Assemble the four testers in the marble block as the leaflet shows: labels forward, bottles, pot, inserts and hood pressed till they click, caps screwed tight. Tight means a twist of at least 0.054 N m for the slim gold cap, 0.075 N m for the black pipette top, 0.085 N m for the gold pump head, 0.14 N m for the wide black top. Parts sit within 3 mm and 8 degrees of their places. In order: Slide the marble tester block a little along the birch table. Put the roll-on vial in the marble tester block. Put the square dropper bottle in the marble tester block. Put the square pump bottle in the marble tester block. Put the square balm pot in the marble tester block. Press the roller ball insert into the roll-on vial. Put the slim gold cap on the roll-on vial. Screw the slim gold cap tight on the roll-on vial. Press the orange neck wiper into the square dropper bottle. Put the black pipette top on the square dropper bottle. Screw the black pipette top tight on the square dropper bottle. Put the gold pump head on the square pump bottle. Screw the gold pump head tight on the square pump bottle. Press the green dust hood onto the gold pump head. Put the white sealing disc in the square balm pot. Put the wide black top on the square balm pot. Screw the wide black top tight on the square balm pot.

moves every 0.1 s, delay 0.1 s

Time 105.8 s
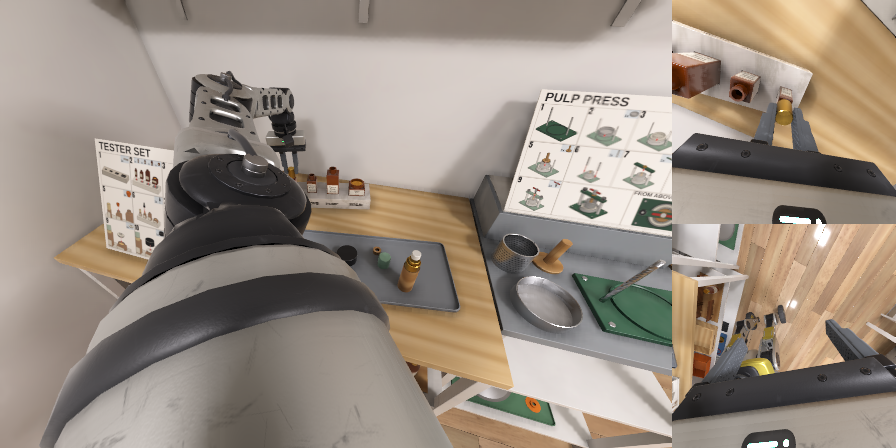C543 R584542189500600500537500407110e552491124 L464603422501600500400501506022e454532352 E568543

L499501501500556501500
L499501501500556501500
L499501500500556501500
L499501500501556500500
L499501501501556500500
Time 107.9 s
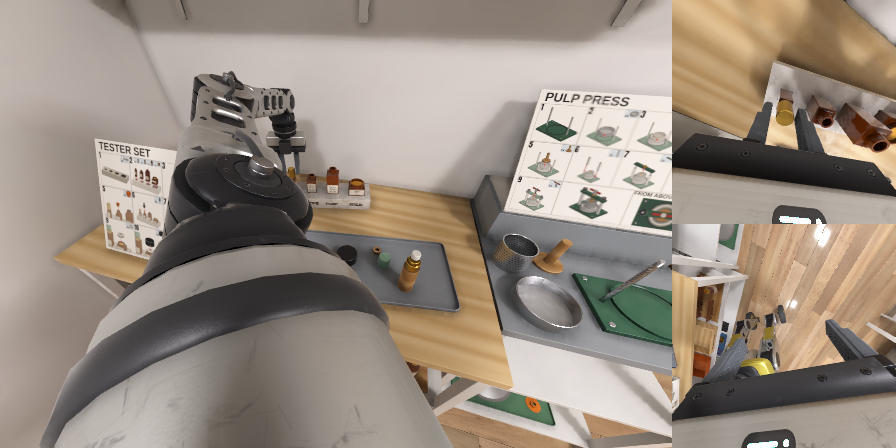C543 R584542189500600500537500407110e552491124 L464603422500600500600500501033e455532352 E568543

L501500500500490500500
L501500500500473500500
L501500500500458500500
L500499500500449500500
L500499500500445500500
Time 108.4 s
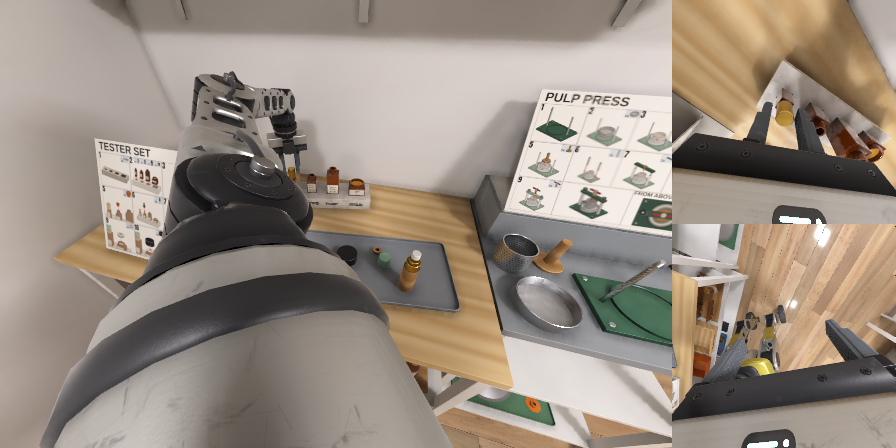C543 R584542189500600500537500407110e552491124 L464603422500600500593500538033e455532352 E568543

L500500500500443500500
L500500500500443500500
L500500500500444500500
L500500500500444500500
L500500500500443500500
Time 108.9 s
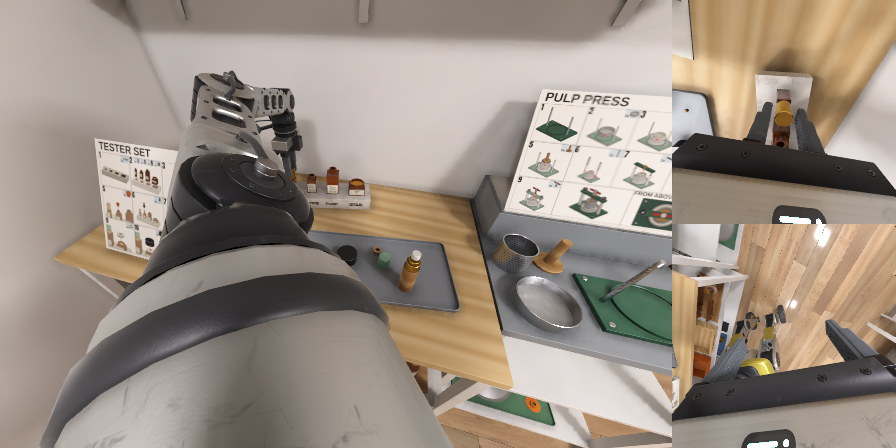C543 R584542189500600500537500407110e552491124 L464603422500600500512500599033e455532352 E568543

L500500500500443501500
L500500500500443500500
L501500500500443500500
L500499500500444500500
L500500500500444500500
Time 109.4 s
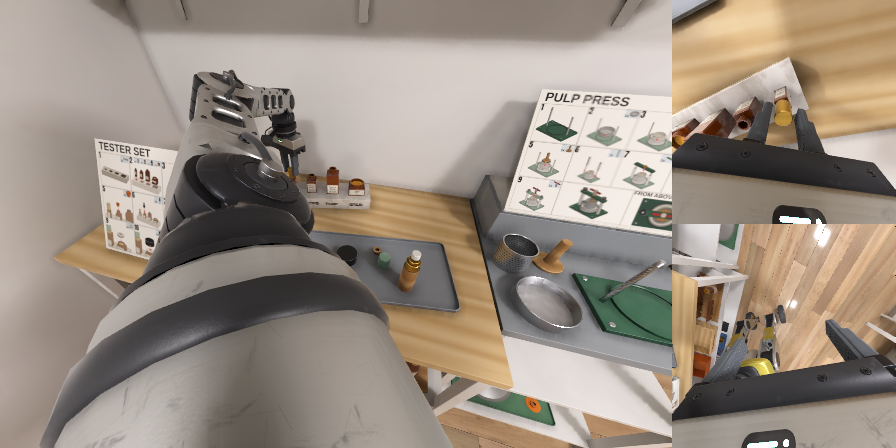C543 R584542189500600500537500407110e552491124 L464603422500600500417500556033e455531352 E568543

L500500500500443500500
L500500500500443500500
L500500500500444500500
L500500500500444500500
L500500499500443500500
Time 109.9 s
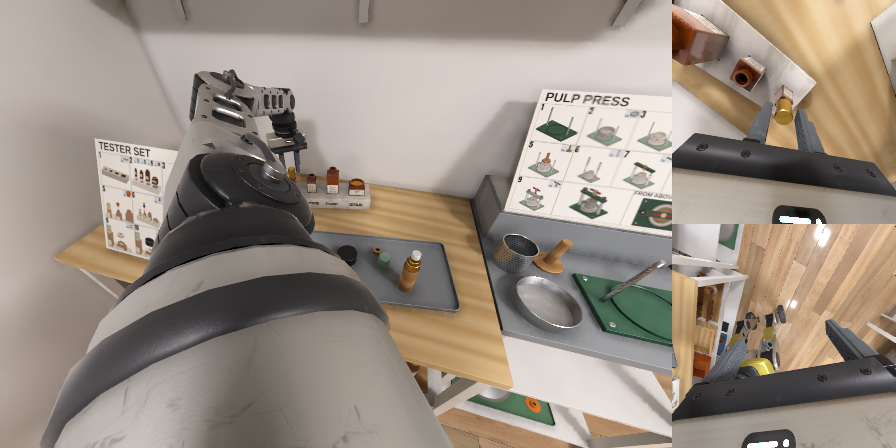C543 R584542189500600500537500407110e552491124 L464603422500600500411500454033e455531352 E568543

L500500500500443500500
L500499500500443500500
L500500500500443500500
L500500500501443500500
L500500500501444500500
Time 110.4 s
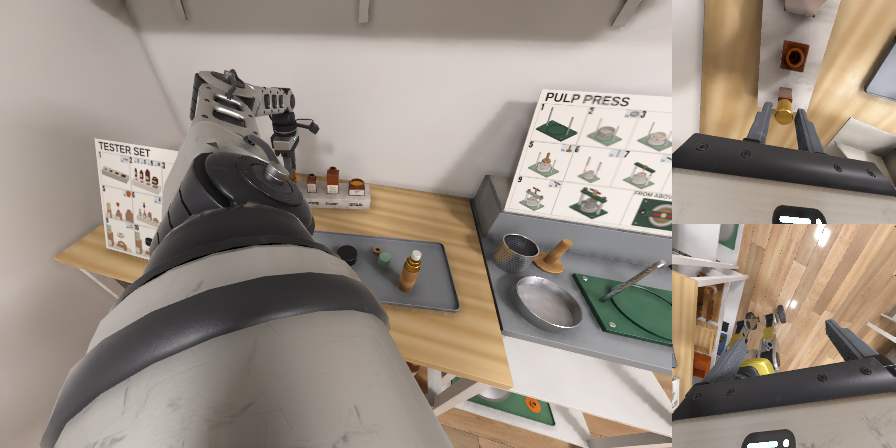C543 R584542189500600500537500407110e552491124 L464603422500600500499500400033e455531352 E568543

L500499500500444500500
L500500500500446500500
L500500500500452500500
L500500500500466500500
L500500500500485500500
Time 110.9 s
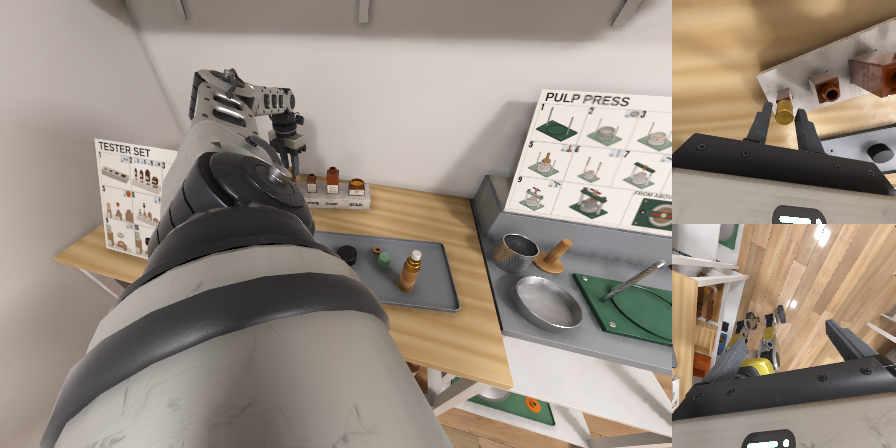C543 R584542189500600500537500407110e552491124 L464603422500600500585500447033e455531352 E568543

hold
L500500500500500500500
hold
L500500500500500500467
hold
hold
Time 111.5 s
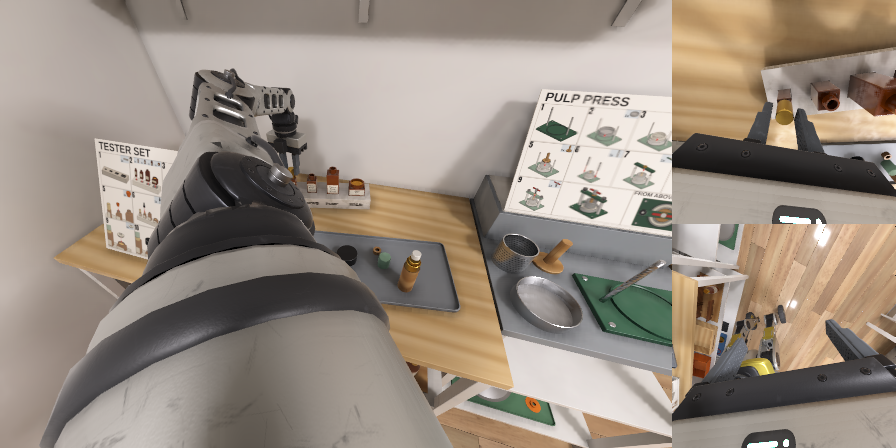C543 R584542189500600500537500407110e552491124 L464603422500600500591500459023e455531352 E568543

hold
L500500500500510500500
L500500500500527500500
L500500500500541500500
L499500500500551500500
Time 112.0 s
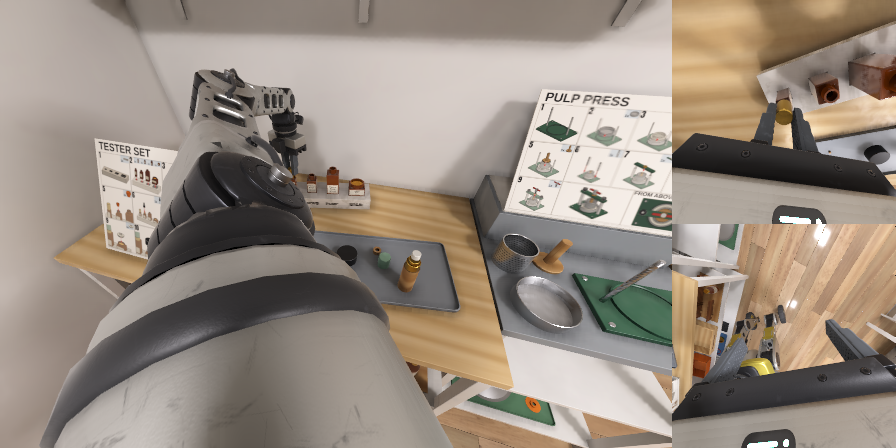C543 R584542189500600500537500407110e552491124 L464603422500600500577500436022e455531352 E568543

L499500500500555500500
L499500500500556501500
L499500500500557501500
L499500500500557500500
L499500501501556500500
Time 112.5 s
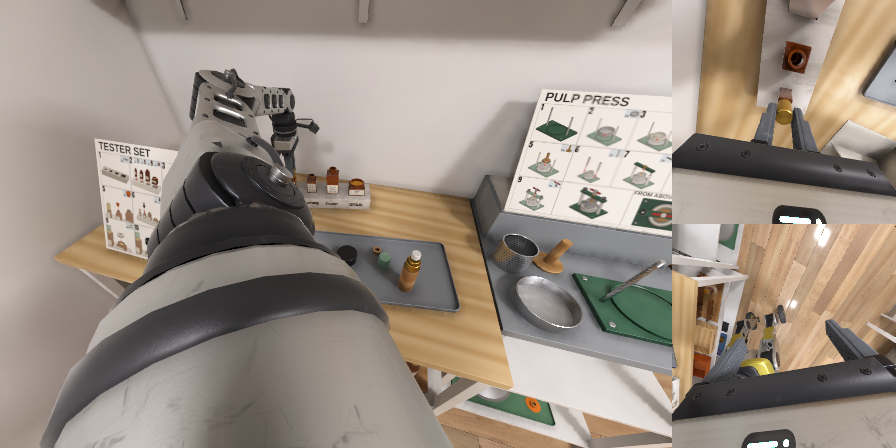C543 R584542189500600500537500407110e552491124 L464603422500600500482500402022e455531352 E568543

L499500500501556500500
L500500500500557500500
L500500500500557500500
L500500500500557500500
L500500500500557501500
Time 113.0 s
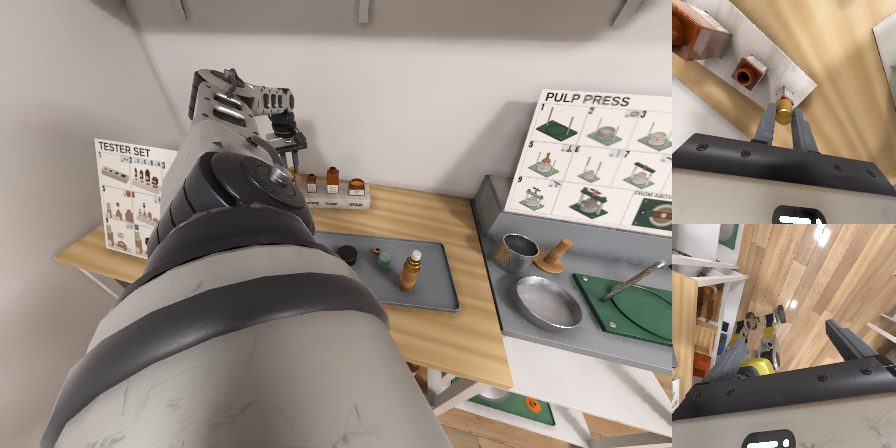C543 R584542189500600500537500407110e552491124 L464603422501600500405501469022e455531352 E568543

L499500500500556501500
L499500500500556500500
L499500500500557500500
L499500500501557501500
L499500500501556501500
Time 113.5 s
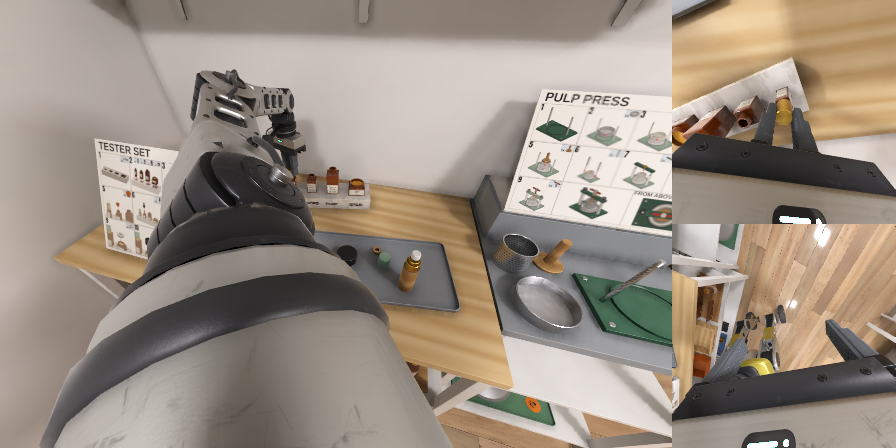C543 R584542189500600500537500407110e552491124 L464603422501600499428501570022e455531352 E568543

L499500501500556501500
L499500501500557501500
L499500501501557500500
L499500501501557500500
L499500501501556500500
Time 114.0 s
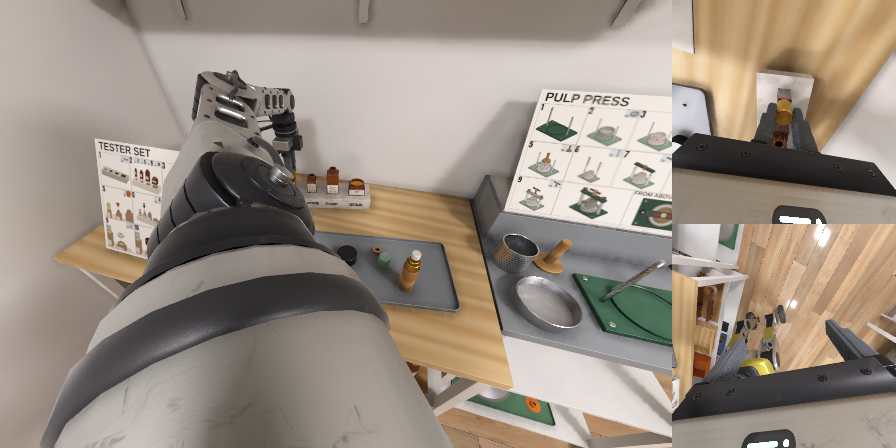C543 R584542189500600500537500407110e552491124 L464603422501600499528501596022e455531353 E568543

L500500500501556500500
L500500500501557500500
L499500500500554500500
L499500501500548501500
L499500500500534501500
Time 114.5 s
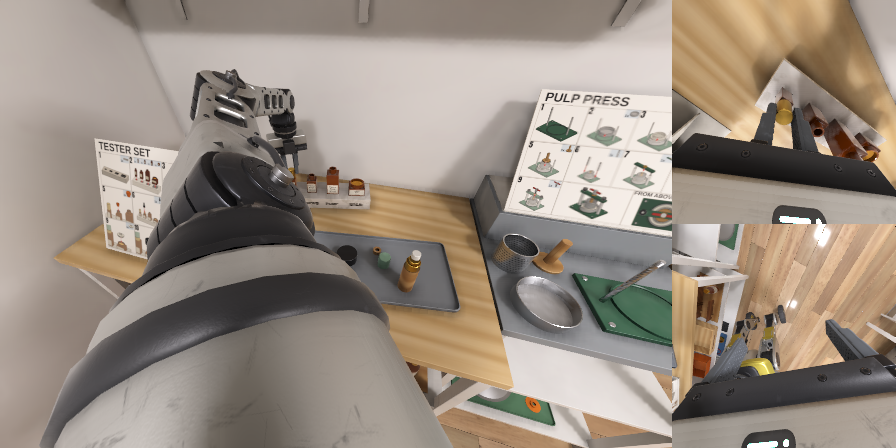C543 R584542189500600500537500407110e552491124 L464603422501600500597499525022e455531352 E568543

L499500500500515501500
hold
hold
L499500500500500501511
hold
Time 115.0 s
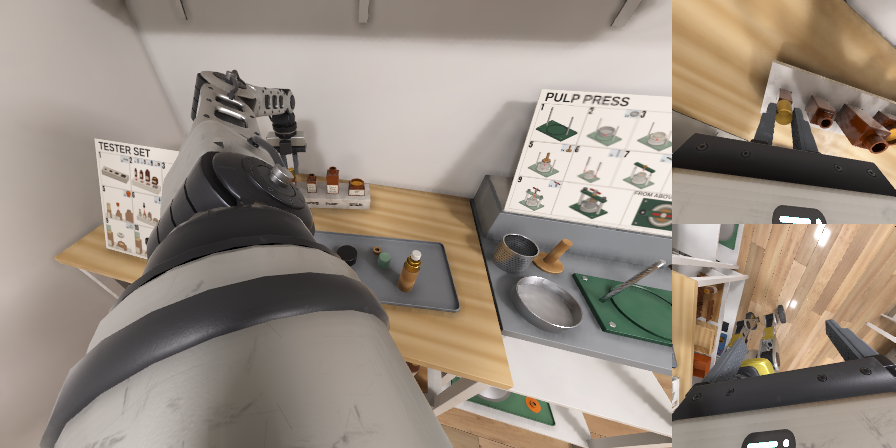C543 R584542189500600500537500407110e552491124 L464603422500600500600500503022e455531352 E568543

hold
hold
L501501500500497500500
L501500500500484500500
L500500500500470500500
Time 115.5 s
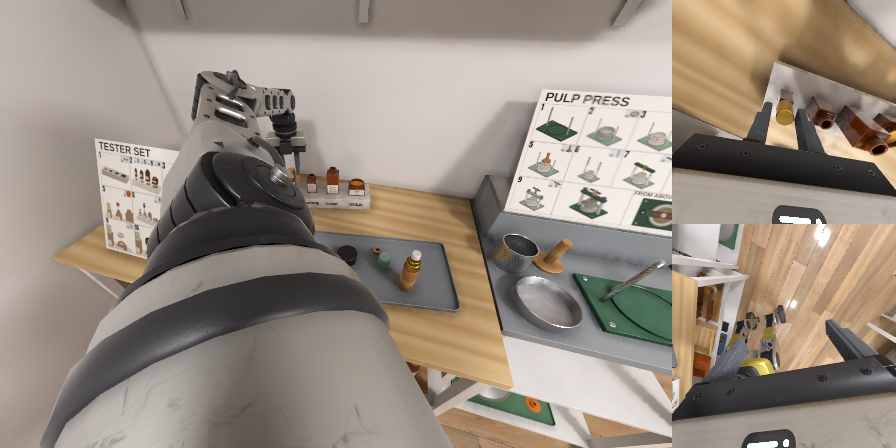C543 R584542189500600500537500407110e552491124 L464604422499600500600501508033e455531353 E568543

L500500500500459500500
L500500500500453500500
L500500500500451500500
L500500500500450500500
L500500500500450500500
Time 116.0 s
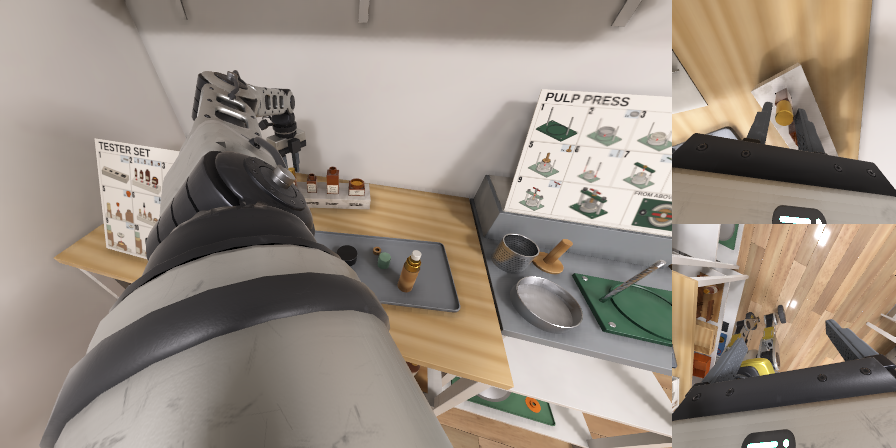C543 R584542189500600500537500407110e552491124 L464604422500600500562500579033e456531353 E568543

L500500500500451500500
L500500500500456501500
L500500500500463501500
L501500499500479500500
L500500500500493500500
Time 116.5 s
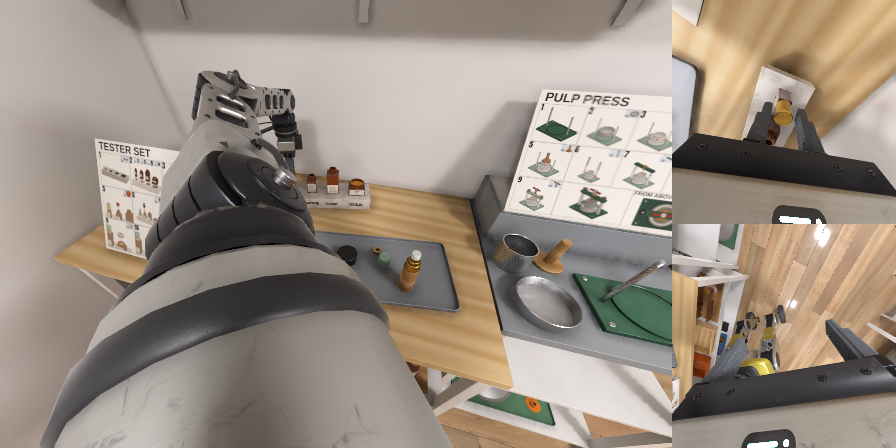C543 R584542189500600500537500407110e552491124 L464604422500600500486500599033e456531353 E568543

hold
hold
L500500500500500500467
hold
hold
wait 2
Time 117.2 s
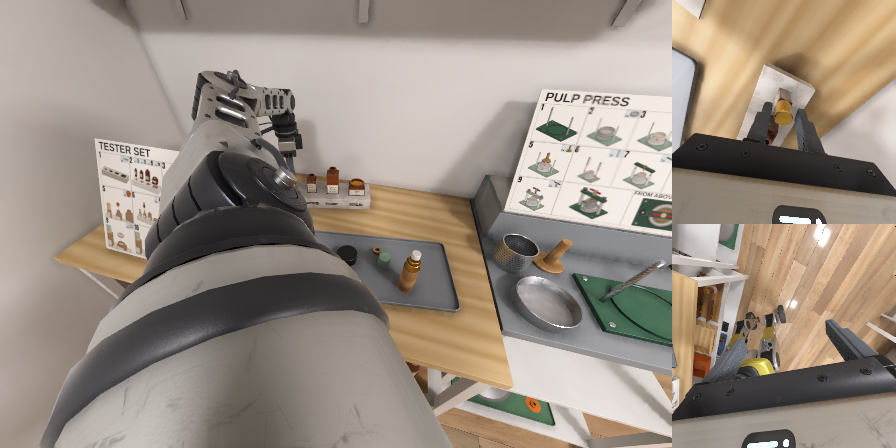C543 R584542189500600500537500407110e552491124 L464604422500600500483500599030e456531353 E568543

hold
L500500500500503500500
L500500500500516500500
L500500500500530499500
L500500500500540500500
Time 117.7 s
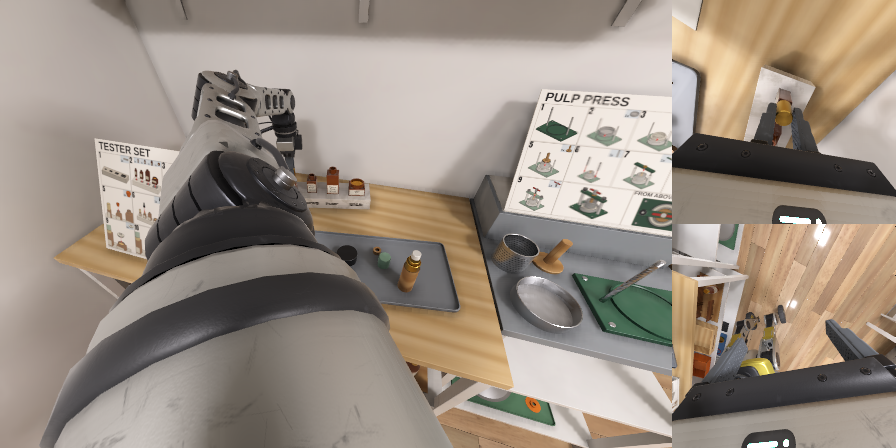C543 R584542189500600500537500407110e552491124 L464604422500600500500500600022e456531353 E568543

L500500500500545500500
L500500500500547500500
L500500500500547500500
L500500500500548500500
L499500500500547500500
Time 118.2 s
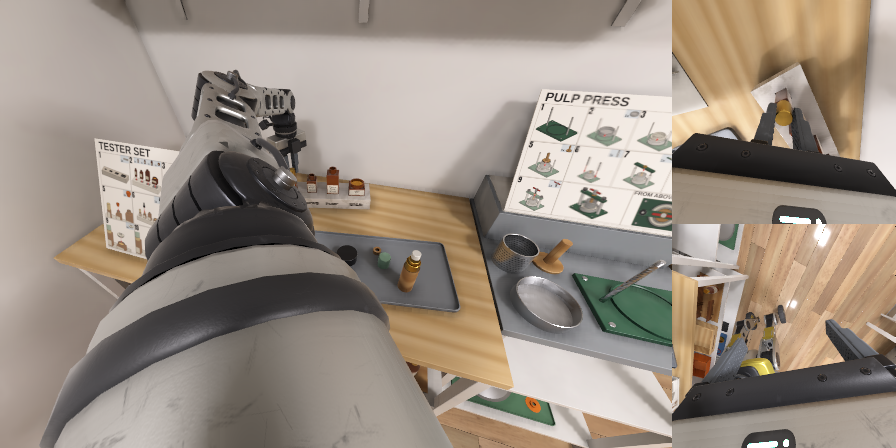C543 R584542189500600500537500407110e552491124 L464604422500600500576500565022e456531353 E568543

L500500500500543500500
L500500499500537500500
L499500499500522500500
L499500500
hold
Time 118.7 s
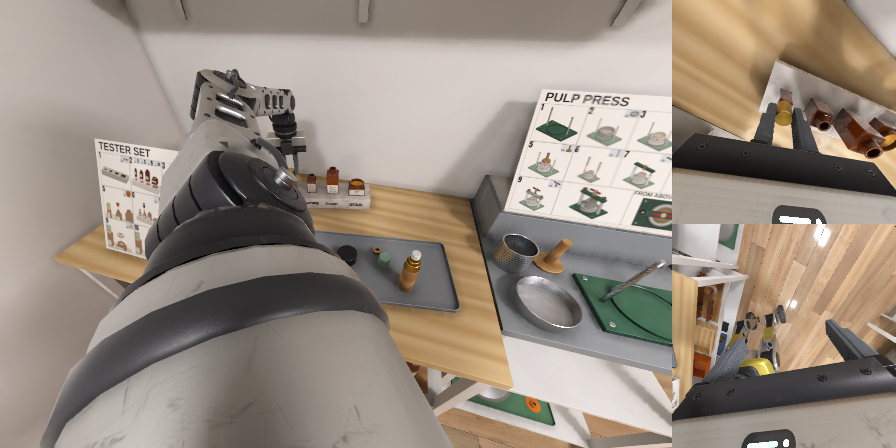C543 R584542189500600500537500407110e552491124 L464604422500600500600500510022e455531352 E568543

hold
L499500500500501501512
hold
hold
hold
L501494498
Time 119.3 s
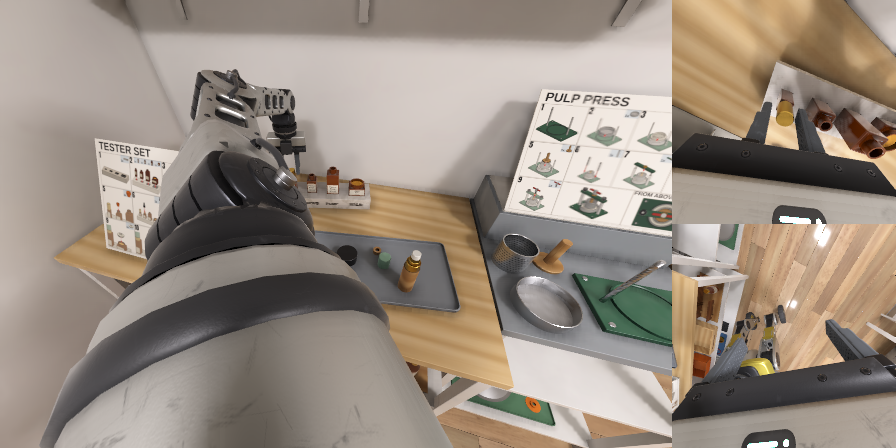C543 R584542189500600500537500407110e552491124 L464604422499600500600501509034e455531352 E568543

L502483496
L505475488500503500500
L510475474500507499500
L513481463500511499500
L515491455500515500500
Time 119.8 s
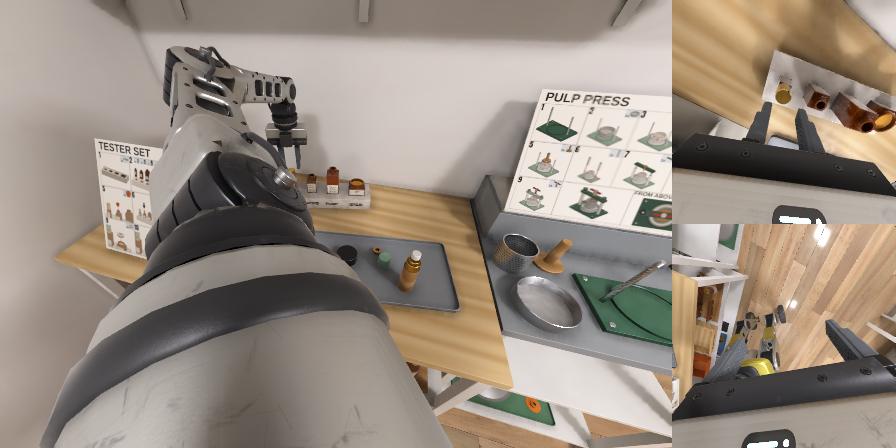C543 R584542189500600500537500407110e552491124 L466595416499600500600501504034e448521348 E568543

L517499451499518500500
L517502450499518500500
L518502451499518499500
L518502451499518499500
L517502451499518500500
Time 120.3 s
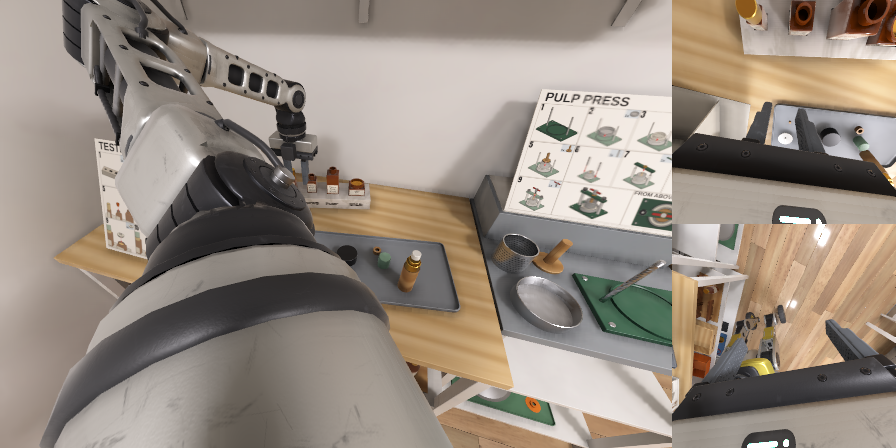C543 R584542189500600500537500407110e552491124 L475593390499600501596501472034e437507337 E568543

L517502451499518500500
L518501451500518500500
L518501451500518500500
L517502451499518500500
L517502451499518499500e497498495
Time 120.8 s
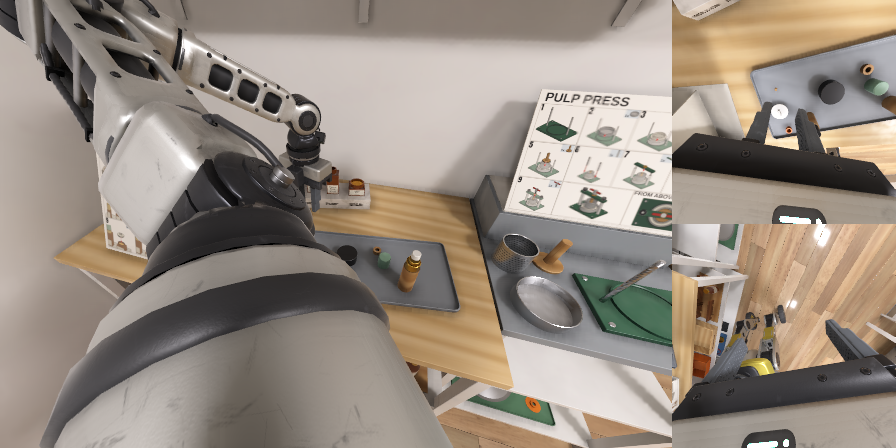C543 R584542189500600500537500407110e552491124 L485593362499600501581501441034e433501330 E568543

L516502455499516499500e497501498
L513501465499512500500
L508501477499507500500
L503501490500503500500
hold
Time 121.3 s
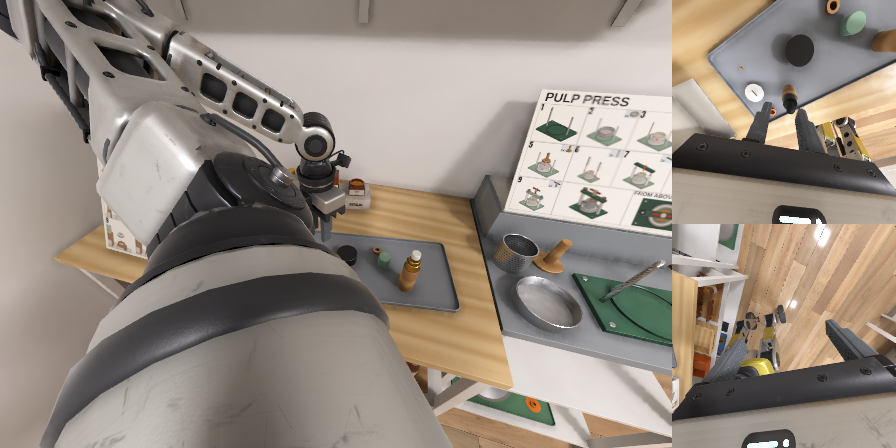C543 R584542189500600500537500407110e552491124 L492594341500600500563500422034e433500329 E568543

L500500500
hold
B500500502
B500500512
B500500527
R500500501 B500500542
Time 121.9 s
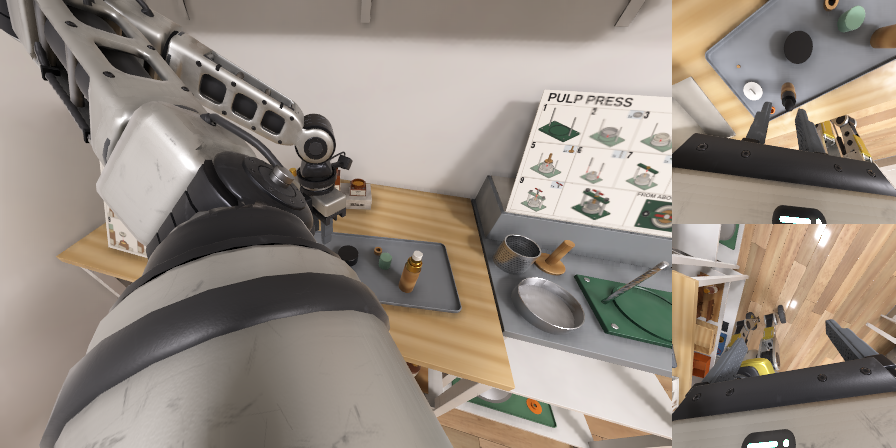C543 R584542189500600500537500407110e552491124 L492594341500600501562501422034e433500329 E568543

L499500500 B500500554
L499500500 B500500563
B500500568
B500500568
B500500565
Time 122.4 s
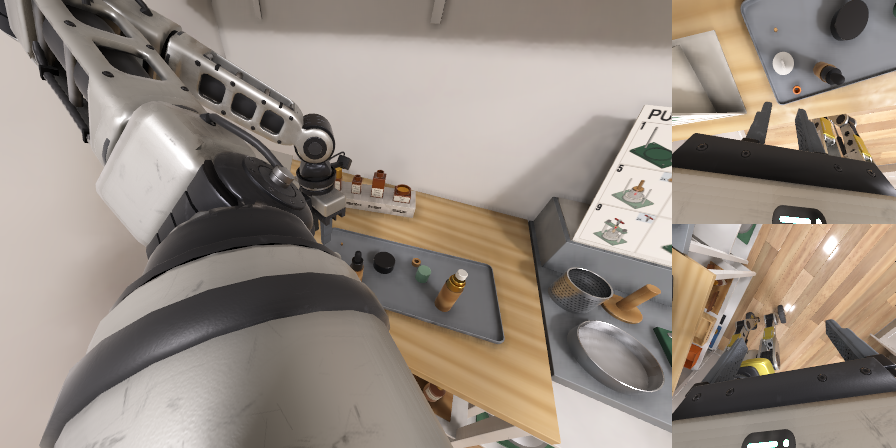C543 R584542189500600500537500407110e552491125 L492594341500600501562501422034e433500329 E568543

B500500557
B500500547
B500500533
B500500518
L501500500
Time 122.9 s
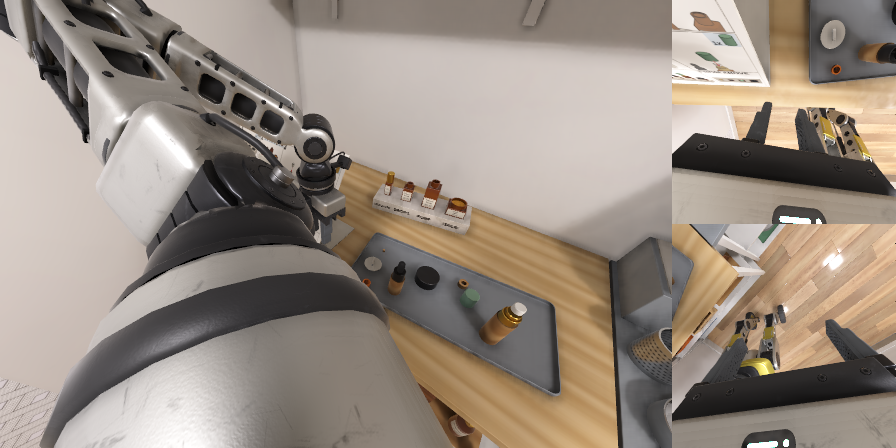C543 R584542189500600500537500407110e552491125 L492594341500600501562500422034e433500329 E568543

R500500499
hold
hold
hold
L508507497500505500500
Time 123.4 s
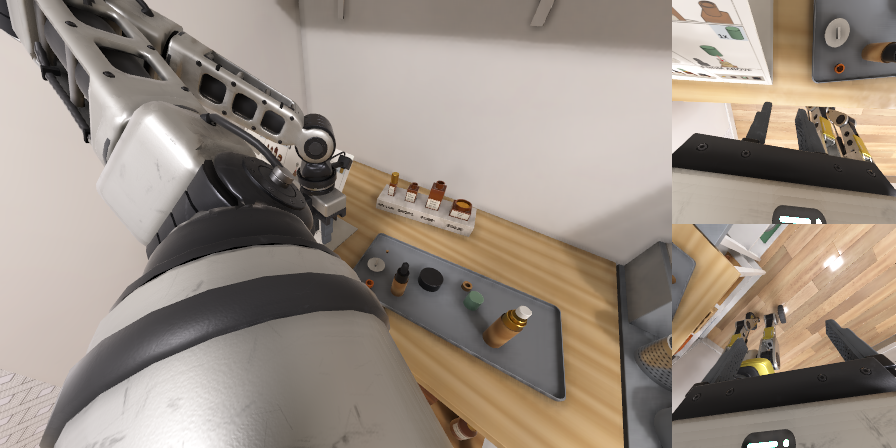C543 R584542189500600500537500407110e552491124 L492594341500600501562501422034e433500329 E568543

L517515493500510500500
L526522490500514500500
L531526489500517500500
L534528488500519500500
L534529487500520500500
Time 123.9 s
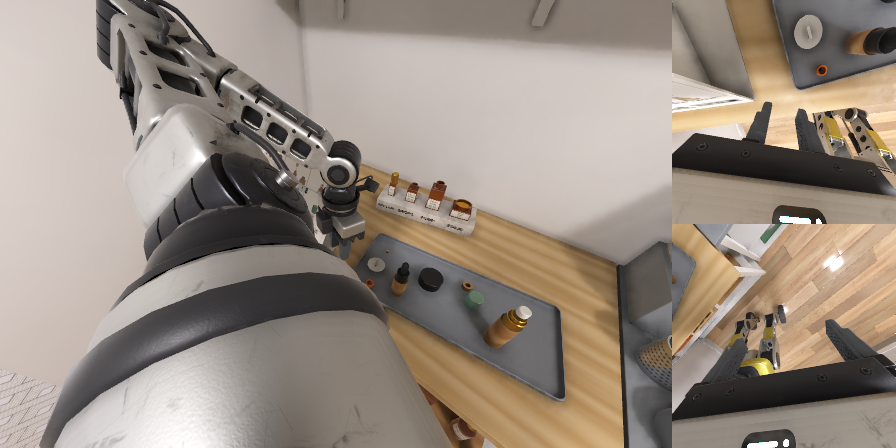C543 R584542189500600500537500407110e552491124 L504605336500600500542501409034e442510342 E568543

L533530487500520499500
L530529488500518499500
L523525491500513500500
L515519494500509500500
L507511498
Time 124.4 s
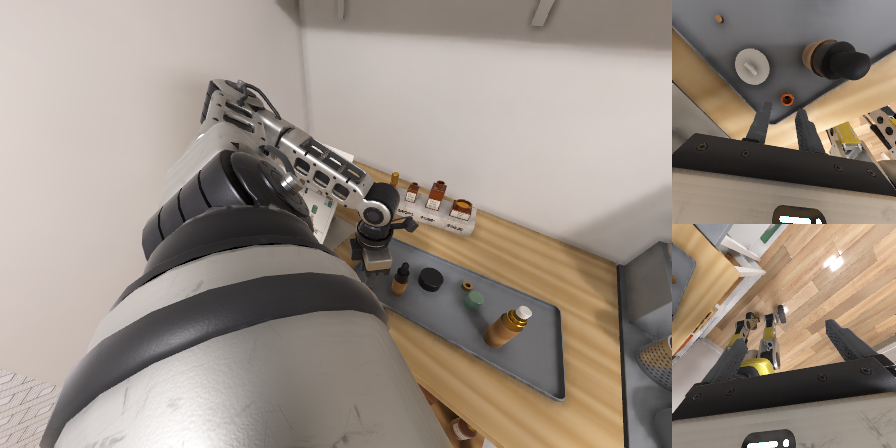C543 R584542189500600500537500407110e552491124 L520620330500600500511500401034e458534353 E568543

L502504500
L500501500
hold
hold
hold
L500505500
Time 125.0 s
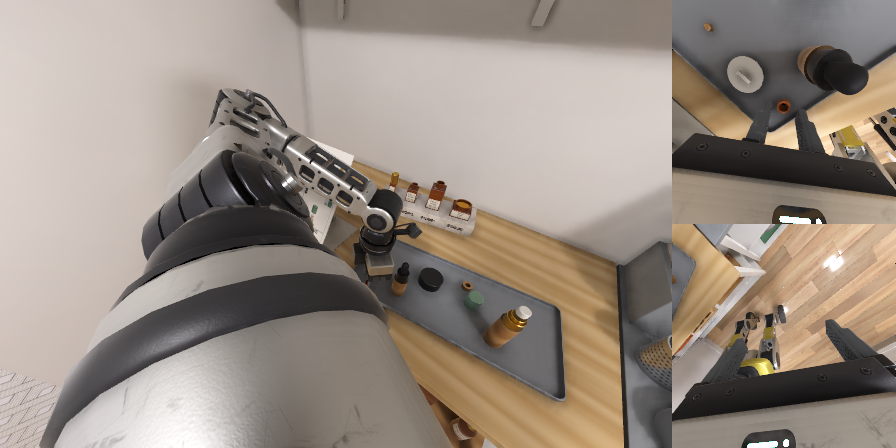C543 R584542189500600500537500407110e552491124 L521622329500600500509500400034e460538354 E568543

L501509500
L501509500
L500506500
hold
hold
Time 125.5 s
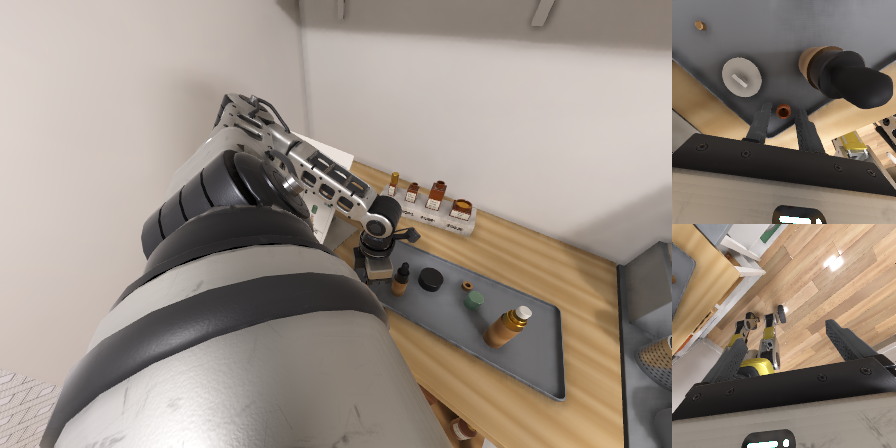C543 R584542189500600500537500407110e552491124 L521626329500600500509500400034e461539354 E568543

hold
L500500500500500500466
hold
hold
hold
L501495502
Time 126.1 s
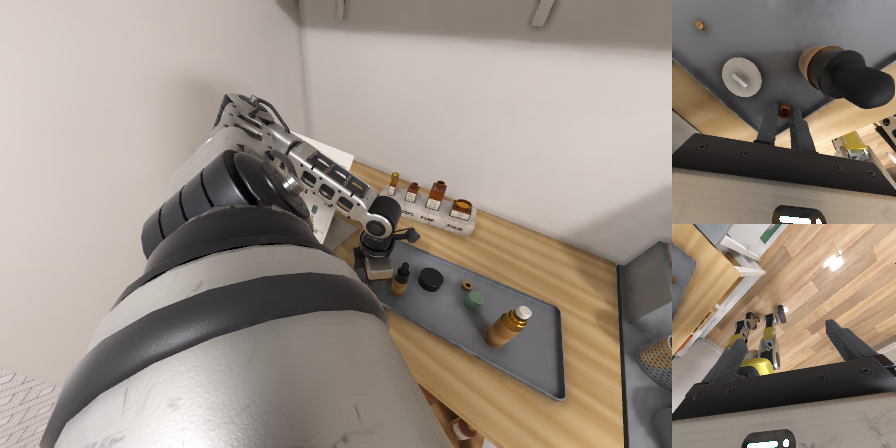C543 R584542189500600500537500407110e552491124 L521626329500600500509500400018e461539354 E568543

L503486505500498500500
L508481516501492500500
L516484532500484500500
L522487543500479500500
L523487545500478500500
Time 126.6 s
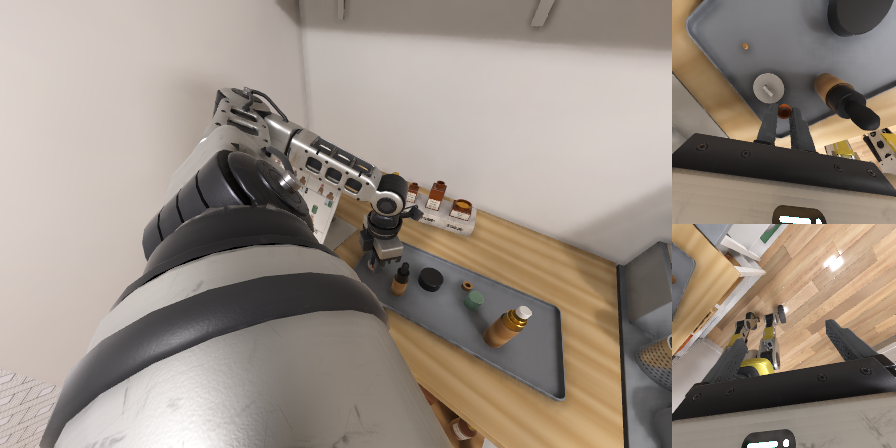C543 R584542189500600500537500407110e552491124 L526618340500600500526500403018e460537354 E568543

L520487546500478500500
L515487548501478500500
L510487549501478500500
L504486550500478500500
L497486550500478500500
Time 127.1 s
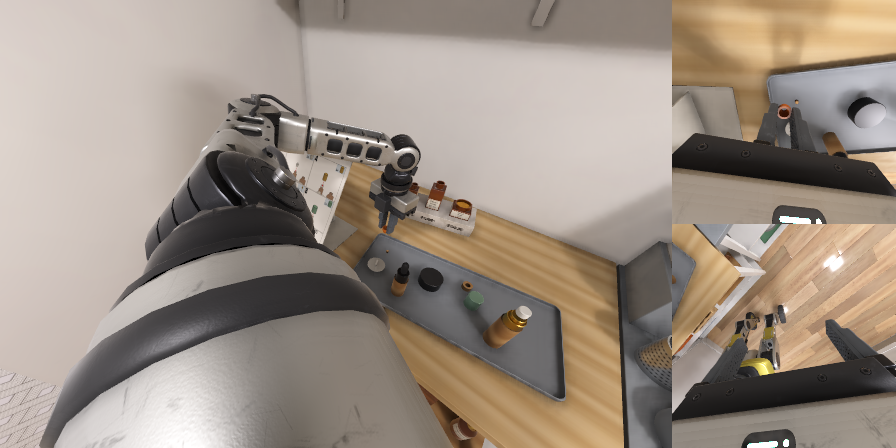C543 R584542189500600500537500407110e552491124 L535611366500600500564500423018e465540355 E568543

L491487549501478500500
L487488548501478500500
L485488549501478500500
L486492542501481500500
L489499531501487501500
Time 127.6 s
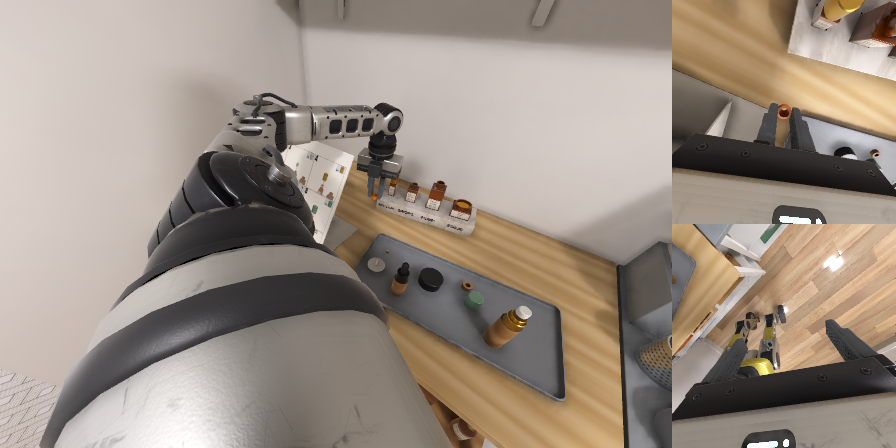C543 R584542189500600500537500407110e552491124 L529604393500600500590500456018e468541355 E568543

L493502520501494501500
L497501508500498500500
L499500501
hold
hold
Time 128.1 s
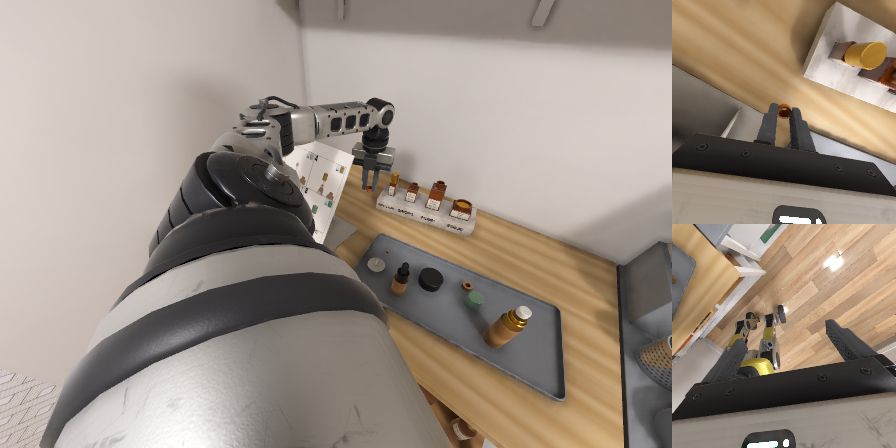C543 R584542189500600500537500407110e552491124 L527604400500600500593500464018e470543356 E568543

B500500495
B500500480
L501500500 B500500463
R500500499 B500500452
R500500499 B500500450
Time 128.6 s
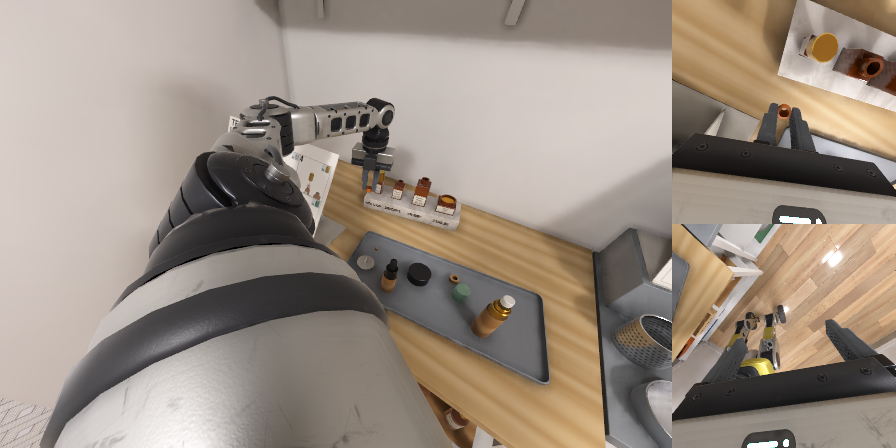C543 R584542189500600500537500407110e554491126 L527604400500600500593500464018e468543355 E568543

L501500500 B500500459
L500500500 B500500476
hold
R500500501 L498500501
hold
